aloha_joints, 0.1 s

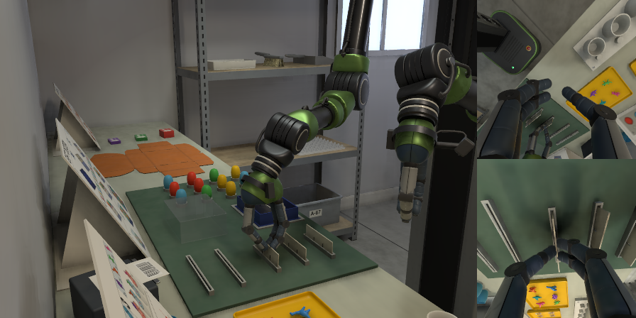R joints -32 11 77 -16 -49 -137, 529 65 847, 0 21 -98, -100 0 0, 0, tips 0 -7 145, 12 7 146, -12 7 146. L joints 6 -19 131 -21 -78 -148, 379 290 981, 0 -1 -100, 77 64 0, 16, tips 0 17 146, 12 -16 146, -12 -16 146. Torso joints 736. Base. Camera 905 803 1266, -38 -88 -27, -92 40 -2
[0.102, -0.336, 2.290, -0.372, -1.362, -2.581, 0.12, 0.000, 0.017, 0.146, 0.012, -0.016, 0.146, -0.012, -0.016, 0.146, -0.567, 0.184, 1.349, -0.285, -0.855, -2.387, 0.00, 0.000, -0.007, 0.145, 0.012, 0.007, 0.146, -0.012, 0.007, 0.146, 0.736, 0.000, 0.000, 0.000]

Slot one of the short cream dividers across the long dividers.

[0.102, -0.336, 2.291, -0.372, -1.361, -2.581, 0.12, 0.000, 0.017, 0.146, 0.012, -0.016, 0.146, -0.012, -0.016, 0.146, -0.582, 0.171, 1.447, -0.344, -0.968, -2.289, 0.00, 0.000, 0.006, 0.138, 0.012, -0.004, 0.142, -0.012, -0.004, 0.142, 0.736, 0.000, 0.000, 0.000]
